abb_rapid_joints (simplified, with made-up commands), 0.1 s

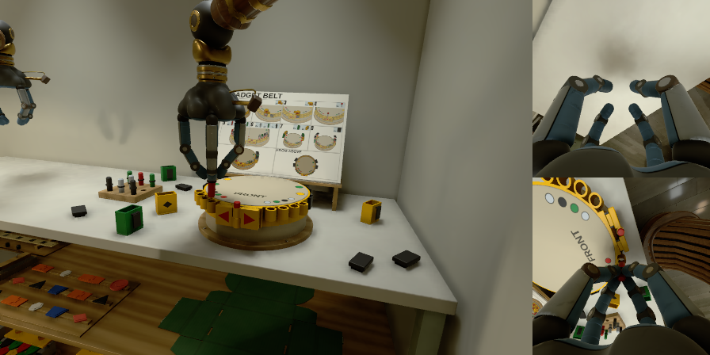R joints 82 73 -128 129 51 -74 -54, 409 -335 162, 0 0 -100, -39 92 0, 10, tips 0 -14 179, 15 1 179, 0 16 179, -16 1 179. L joints 12 27 20 90 -10 -115 56, 640 518 216, 0 0 -100, 0 -100 0, 50, tips 0 35 179, 34 0 178, 0 -35 179, -35 0 179. Torso joints 613. Base. Camera -138 -578 303, 95 21 -25, 23 -97 4
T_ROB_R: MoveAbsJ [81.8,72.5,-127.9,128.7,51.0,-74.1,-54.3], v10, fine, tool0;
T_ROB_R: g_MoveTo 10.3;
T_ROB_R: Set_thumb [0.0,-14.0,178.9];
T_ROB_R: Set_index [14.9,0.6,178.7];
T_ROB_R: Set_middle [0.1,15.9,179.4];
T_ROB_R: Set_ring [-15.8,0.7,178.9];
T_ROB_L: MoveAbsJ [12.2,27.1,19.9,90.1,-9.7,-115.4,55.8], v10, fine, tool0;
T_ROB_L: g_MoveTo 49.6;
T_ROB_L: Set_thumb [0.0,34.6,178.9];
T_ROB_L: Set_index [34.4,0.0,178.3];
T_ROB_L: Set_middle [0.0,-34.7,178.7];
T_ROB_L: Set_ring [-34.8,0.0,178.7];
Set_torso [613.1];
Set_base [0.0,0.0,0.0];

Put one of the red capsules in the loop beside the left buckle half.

T_ROB_R: MoveAbsJ [81.5,72.4,-128.0,128.5,50.7,-74.5,-54.0], v20, fine, tool0;
T_ROB_R: g_MoveTo 0.0;
T_ROB_R: Set_thumb [0.0,-4.0,173.6];
T_ROB_R: Set_index [4.5,0.4,173.3];
T_ROB_R: Set_middle [0.2,0.6,171.1];
T_ROB_R: Set_ring [-3.6,0.7,171.9];
T_ROB_L: g_MoveTo 49.9;
T_ROB_L: Set_index [34.7,0.0,178.5];
T_ROB_L: Set_middle [0.0,-34.9,178.4];
T_ROB_L: Set_ring [-35.1,0.0,178.5];
Set_base [0.1,0.1,0.0];
